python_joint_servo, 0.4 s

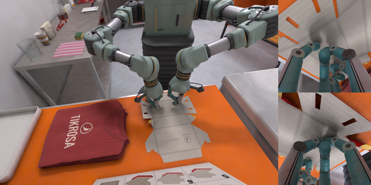R joints 88 23 -96 91 -115 86 29, 526 -46 16, 3 18 -98, -97 -24 -7, 6, tips 0 -4 141, 7 5 146, 17 -9 108. L joints 100 21 -112 102 -114 72 76, 516 38 27, 18 -13 -98, 96 25 14, 12, tips 0 4 141, 16 -11 151, 17 10 108. Torso joints 273. Base. Camera 943 -43 571, -66 -14 -74, -12 99 -8
right.servo_j([1.541, 0.407, -1.681, 1.597, -2.001, 1.509, 0.500])
right.gripper.move(0.006)
right.move_thumb(0.000, -0.004, 0.141)
right.move_index(0.007, 0.005, 0.146)
right.move_middle(0.017, -0.009, 0.108)
left.servo_j([1.748, 0.364, -1.952, 1.775, -1.981, 1.251, 1.324])
left.gripper.move(0.012)
left.move_thumb(0.000, 0.004, 0.141)
left.move_index(0.016, -0.011, 0.151)
left.move_middle(0.017, 0.010, 0.108)
torso.move(0.273)
base.move(0.000, 0.000, 0.000)

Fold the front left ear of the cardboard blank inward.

right.servo_j([1.525, 0.402, -1.685, 1.585, -2.004, 1.496, 0.497])
right.gripper.move(0.011)
right.move_thumb(0.000, -0.004, 0.142)
right.move_index(0.017, 0.004, 0.151)
left.servo_j([1.857, 0.317, -2.042, 1.951, -2.103, 1.432, 1.580])
left.gripper.move(0.006)
left.move_index(0.009, -0.005, 0.146)
